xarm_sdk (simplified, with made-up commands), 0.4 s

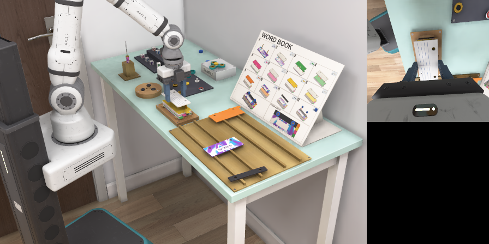R 361 -221 69, 1 0 -100, 96 -29 0, 53. Base. Camera -638 -1231 810, 61 60 -51, 68 -73 -4
arm.set_servo_cartesian([360.6, -221.3, 68.6, 179.7, -0.3, 73.3])
arm.set_gripper_position(406)
base.move(0.0, 0.0, 0.0)

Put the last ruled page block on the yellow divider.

arm.set_servo_cartesian([362.3, -222.1, 62.3, 179.7, -0.3, 73.3])
arm.set_gripper_position(390)
